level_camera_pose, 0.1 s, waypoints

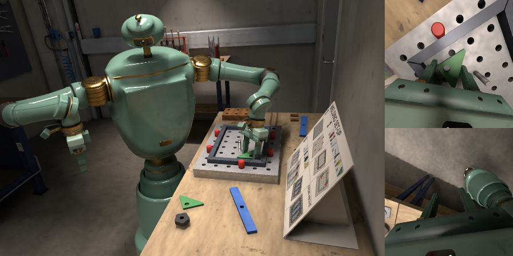R -428 503 871, 0 100 -1, -40 1 92, 50. L 167 618 1030, -19 98 -10, -47 0 88, 56. Base. Camera 674, -4 42 91, 99 10 0
R393626468500600499460501592050 L542655507481598490453500588056 B500500500

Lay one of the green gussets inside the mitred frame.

R393626468500600500460500592050 L542655507481598490452500588046
